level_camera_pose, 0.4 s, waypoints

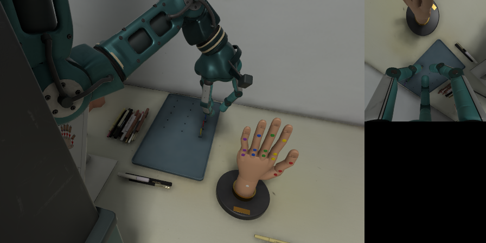R 91 346 440, 7 100 -1, -100 7 5, 21, tips 0 -19 152, 16 9 152, -16 9 153. Base. Camera 553, 2 67 74, 100 -3 0
R523586360507600499400507505021t500500500i500500500m500500500 B500500500

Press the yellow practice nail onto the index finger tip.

R521602376506600499410505456021
